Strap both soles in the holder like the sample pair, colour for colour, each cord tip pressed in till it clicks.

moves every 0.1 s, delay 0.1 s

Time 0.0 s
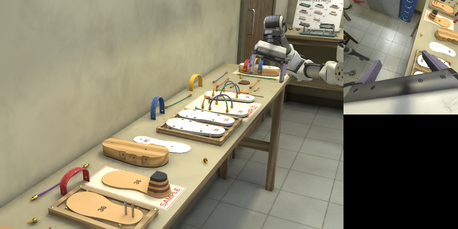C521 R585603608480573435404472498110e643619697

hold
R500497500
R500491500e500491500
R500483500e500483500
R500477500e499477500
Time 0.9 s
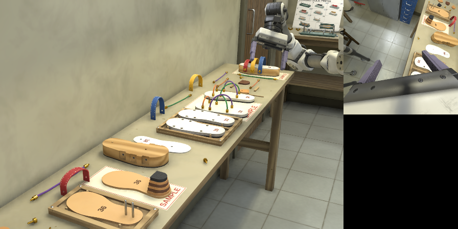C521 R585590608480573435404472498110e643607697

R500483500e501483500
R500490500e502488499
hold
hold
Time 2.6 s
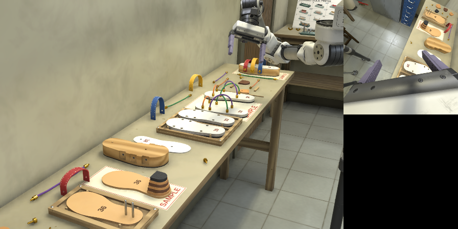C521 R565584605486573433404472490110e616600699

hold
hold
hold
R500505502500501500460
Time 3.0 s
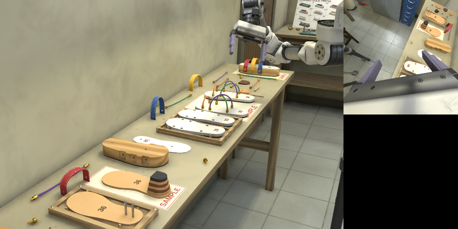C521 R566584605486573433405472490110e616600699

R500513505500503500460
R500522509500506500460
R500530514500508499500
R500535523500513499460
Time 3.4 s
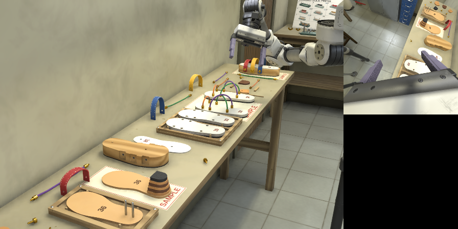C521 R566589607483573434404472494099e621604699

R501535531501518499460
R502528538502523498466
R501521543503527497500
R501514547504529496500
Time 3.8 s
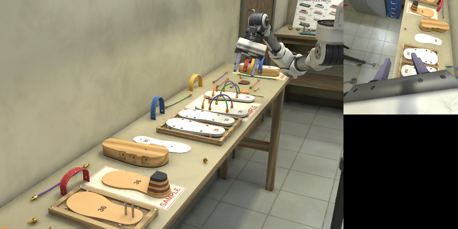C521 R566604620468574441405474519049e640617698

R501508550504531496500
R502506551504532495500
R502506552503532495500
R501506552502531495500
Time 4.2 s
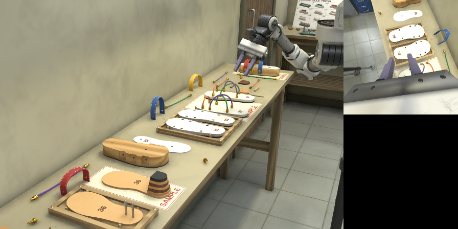C521 R566608641451579464422478558036e657617698

R501506552502531495500
R502506552501532494500
R502506552500532495500e509492500
R502506553500531495500
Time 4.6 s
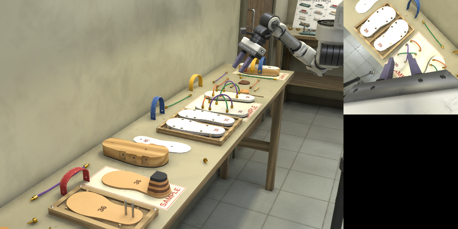C521 R567611664447584491456481588036e667613698

R502507553499531495500
R503506552498531497500
R503506552498531500500
R502506553499531504500
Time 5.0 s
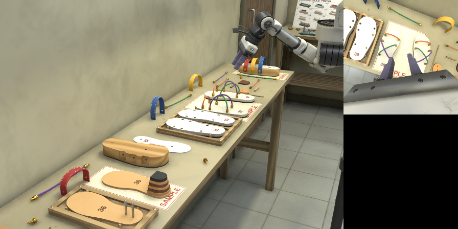C521 R568614688454588513499485599036e670609699

R502506554500531506500
R503505554501530508500
R503505553503530510500
R503506553504530511500
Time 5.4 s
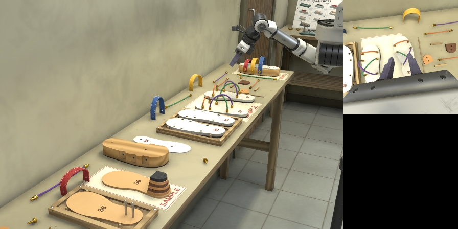C521 R569617711459585533545488588036e672611697

R503506553506530510500e494513497
R503505553507530509500
R502505552508530508500e489498504
R502506551508530507500e491479511
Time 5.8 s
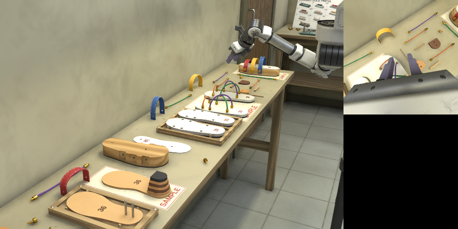C521 R570620735468576556581491558036e670616696

R502506551509530506500e489465516
R502506551510530505500e482460517
R501508550510530504500e472461516
R501514547509528503500e463463514
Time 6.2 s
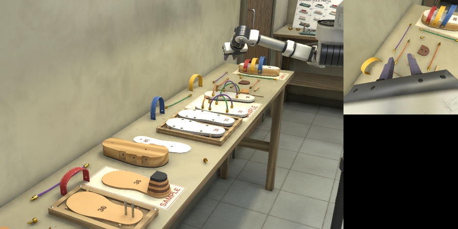C521 R572623754488567574598494521036e664603702

R501521545508527502500e457470510
R501530541506524501500e452478506
R501538536504521501500e449487502
R501543531503517501500e451494498
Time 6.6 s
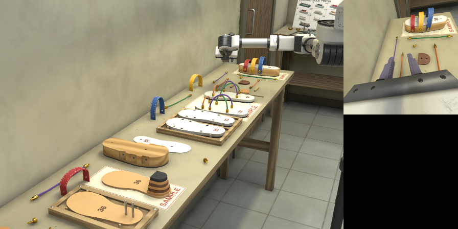C521 R573632777523556580596498474036e647590706

R501543526501512500500e458504494
R501537520500507500500e466510494
R501530514500504501500e475508495
R500520508e485504497
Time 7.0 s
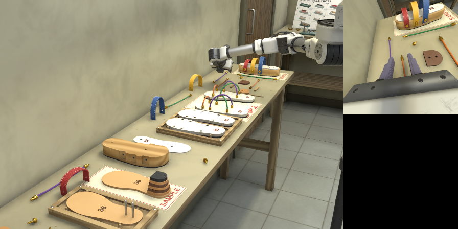C521 R575649789539553576589500455036e629591704

R499511504e494503498
R499505502
R499502500
hold
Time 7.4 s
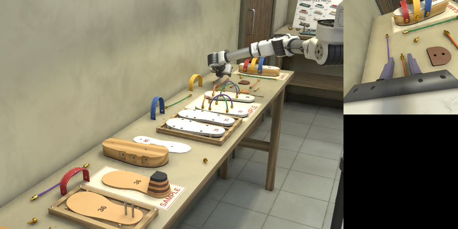C521 R575654792539553575589500454036e625593703

hold
hold
R500501501500500500488
R502503502
R503504502
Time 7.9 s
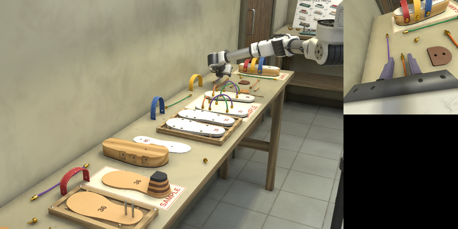C521 R575655792539553575589500454036e625593703

R503505502
R502505502499499500500
R502505502
R502504502
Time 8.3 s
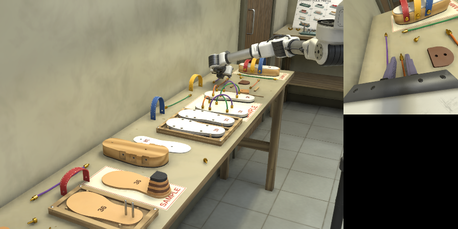C521 R576657793538554575589500455024e625594703

R502504502
R501504502
R500504502
R500504502
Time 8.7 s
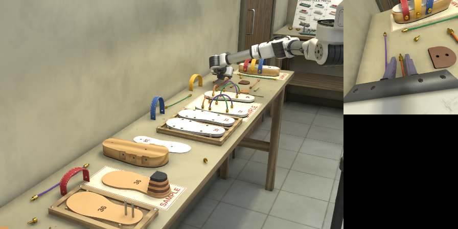C521 R577659794538554575589500455024e625595703

R500504502
R501504502
R501504502
R501504502
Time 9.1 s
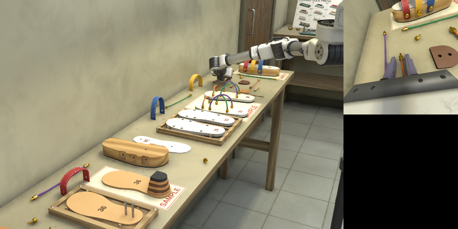C521 R577660795538554575589500455024e624596702

R500504502
R501504501
R500500500
hold
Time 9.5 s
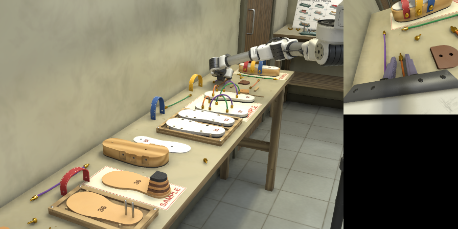C521 R577661795538553575589500455024e623597702

hold
hold
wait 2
R501501500500501500476
R501501500500502500500
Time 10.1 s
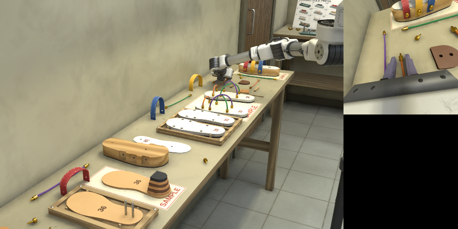C521 R577661795538554575589500455024e623597702

R501501500
hold
hold
hold
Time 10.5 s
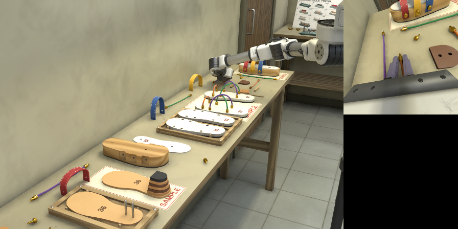C521 R578661795540554575588500453011e622597702

hold
hold
R499496499
R499491498
R498482495498500501500
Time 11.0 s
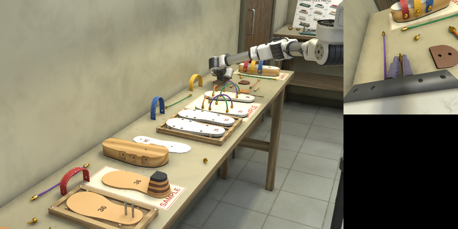C521 R577660795540554575588500453011e623597702

R496475492495499503500
R494468488491499505500
R492463484488499506500
R489457479485499507500
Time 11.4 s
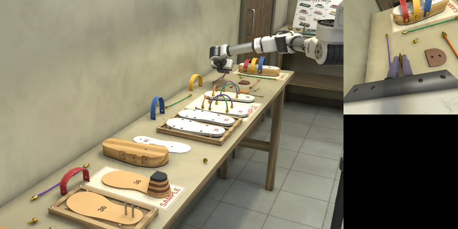C521 R575648791536563569589500454011e628589704

R488452475483499508500
R488450472482498509500
R489450469483498508500
R489450467485498507500
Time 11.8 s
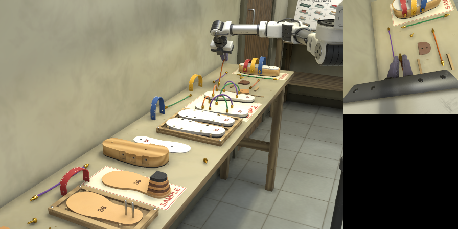C521 R570628780525582552590500456011e634577706

R488451465487497506500
R488457461488497505500
R488464457488497505500
R487472453488497505500e504484498
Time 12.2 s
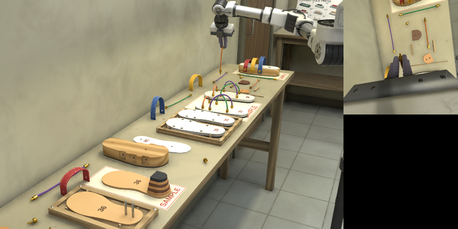C521 R565608764516592536592500460011e637567705

R486480450488497505500e506477496
R485490445487496505500e507479496
R484498441485496505500e505490498
R483502440484496505500e503495499
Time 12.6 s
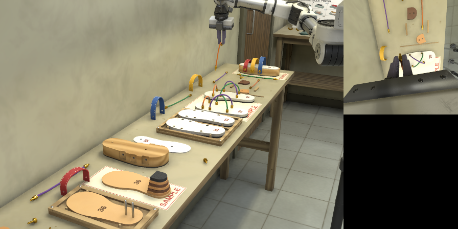C521 R559601741507598520594500465011e640559704

R482504439484496505500
R482504439485496505500
R482505439485496505500
R482505439484496504500
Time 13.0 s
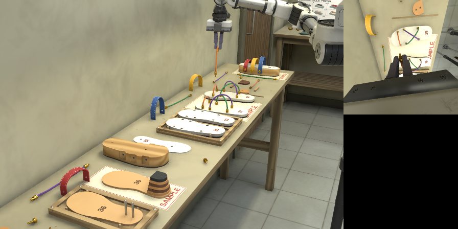C521 R552602715499600498596500471011e641559704

R483504440484496504500
R484504446485496504500
R486504452487496503500
R488503461489497503500
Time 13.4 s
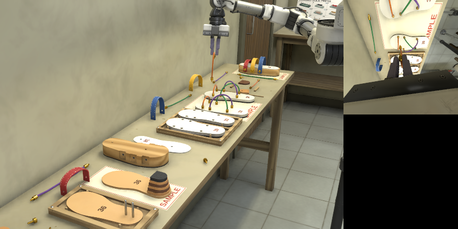C521 R545603691495597477597500477011e637565705

R490503469492498502500
R493502479494499501500
R496501487
R499501494498500500500
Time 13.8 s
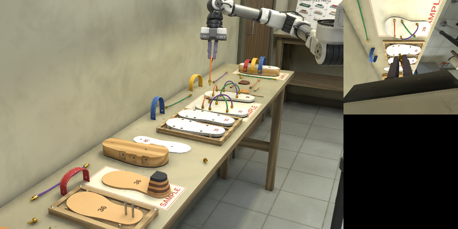C521 R541604679493594466598500479011e633569705

R500500498
hold
hold
hold
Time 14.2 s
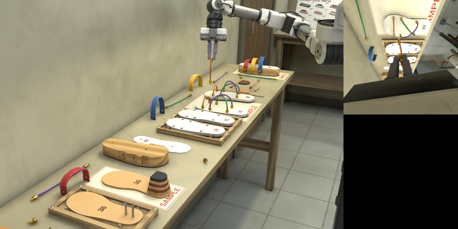C521 R541604678493593465598499479011e633570705

B499504500
B496512500
B492521501
B489529501
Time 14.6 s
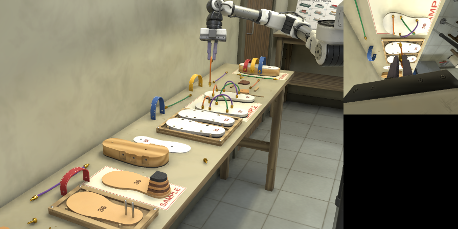C521 R541604675493593465598499479011e633570703

B487533501
B487534501
B488532501
B490527500
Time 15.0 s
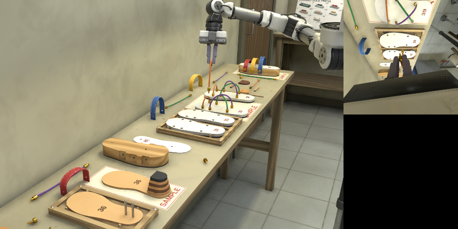C521 R539604658493594465598499480011e631570688

B493519500
B496509500
hold
hold
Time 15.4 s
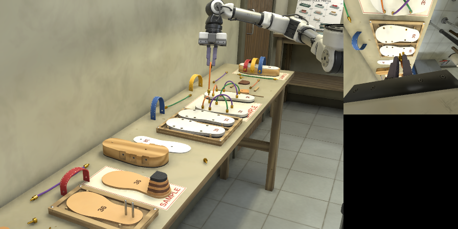C521 R538604651493594465598499480011e630570679

hold
hold
hold
hold
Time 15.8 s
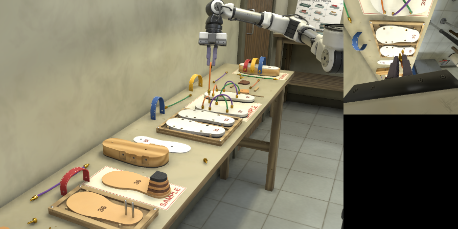C521 R538604651493594465598499480011e630570679

hold
hold
hold
hold
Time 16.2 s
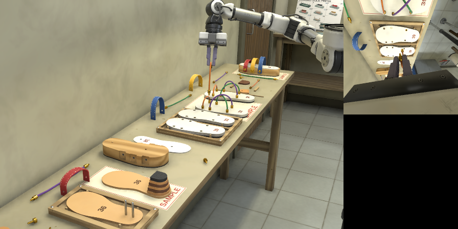C521 R538604651493594465598499480011e630570679

hold
R500501500
R500503500
R500506500
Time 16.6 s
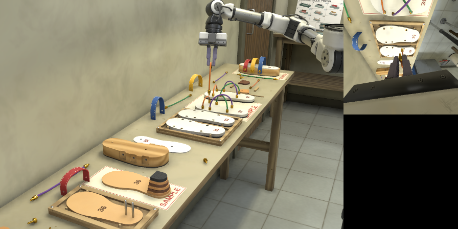C521 R538605651493594465598499480011e630570679

R500508501
R500510501
R500511501
R499512501
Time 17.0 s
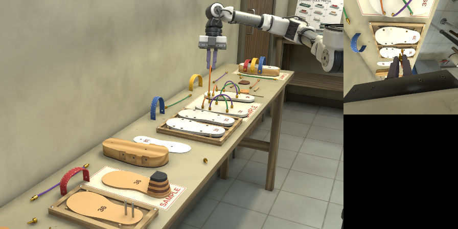C521 R538608651494594465598499480011e630572679

R499512501
R500512500
R500512501
R500512501
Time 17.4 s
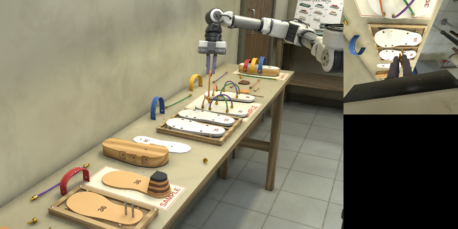C521 R538614652494594465598499480011e631574680

R500512501
R500512500
R500512500
R500512501
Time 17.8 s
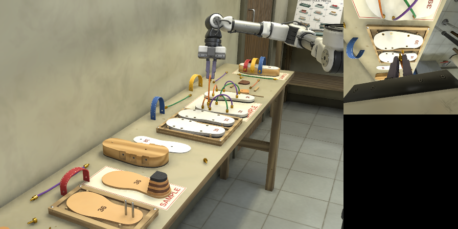C521 R538619652494594465598499480011e631577680

R500512501
R500512501
R499512501
R497512500
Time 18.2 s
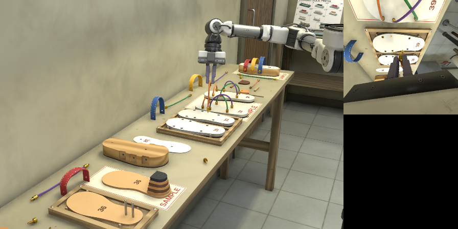C521 R538624652494594465598499480011e632579680

R493513498499500501500
R486515494497500501500
R479516490494501502500
R472517487492501502500
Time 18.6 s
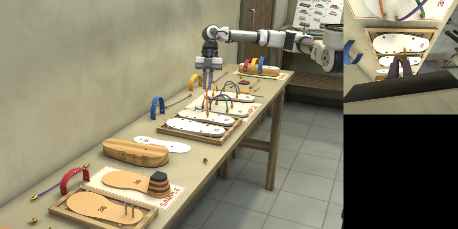C521 R534631650493592462598500480011e629583679

R468519486491500502500
R469522487492500502500
R473523488493500502500
R478521490494500502500
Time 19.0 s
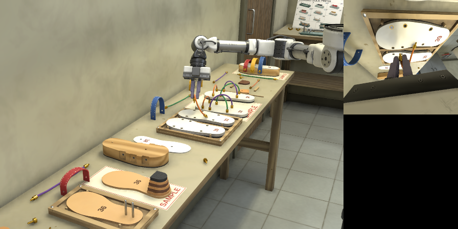C521 R521640644490587451598499480011e618591676

R483519493495500502500
R489514496497500501500
R493508497498500501500
R497503499
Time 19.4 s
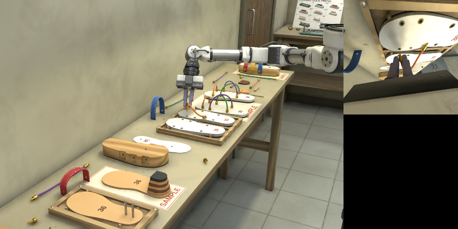C521 R515647641489583445598500480011e612597673

hold
hold
R500500500
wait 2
R501503500499500498500
R501506500499500497500
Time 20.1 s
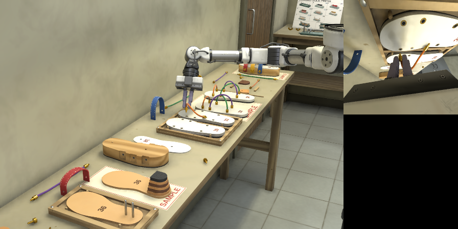C521 R514648641489583445598500480011e611598672

R501507500499500496500
R501506500499500496500
R501506499
R500506498e500507498
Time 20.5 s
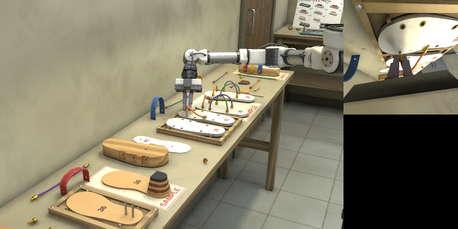C521 R515650641493582444598494480011e609599671

R500505498
R500504500
hold
R500502500
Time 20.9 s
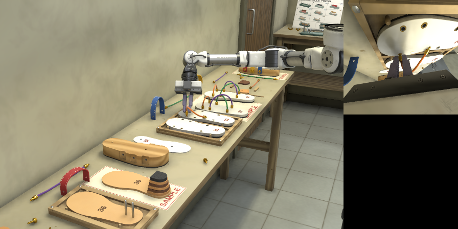C521 R515652641493582443598494480011e609601671

hold
hold
R500504500
R500507500
R500508500
